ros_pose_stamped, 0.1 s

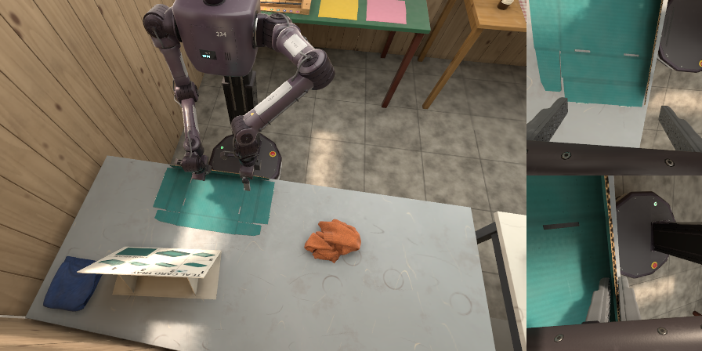R 413 -58 39, -37 0 -93, -93 -1 37, 10. L 491 182 203, 0 0 -100, -100 0 0, 110. Base. Camera 1025 354 1231, -46 -10 -88, -17 99 -3
right_pose: {position: {x: 0.4128, y: -0.0577, z: 0.0391}, orientation: {x: 0.697, y: -0.692, z: -0.134, w: 0.135}}
right_gripper: {position: 0.0095}
left_pose: {position: {x: 0.4908, y: 0.1824, z: 0.2035}, orientation: {x: 0.706, y: -0.708, z: 0.000, w: 0.001}}
left_gripper: {position: 0.1100}
base: {forward: 0.0000, left: 0.0000, turn_left: 0.000}

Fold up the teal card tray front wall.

right_pose: {position: {x: 0.4126, y: -0.0584, z: 0.0359}, orientation: {x: 0.694, y: -0.695, z: -0.134, w: 0.134}}
right_gripper: {position: 0.0423}
left_pose: {position: {x: 0.4910, y: 0.1824, z: 0.2033}, orientation: {x: 0.706, y: -0.708, z: -0.001, w: 0.001}}
base: {forward: -0.0001, left: 0.0002, turn_left: 0.000}
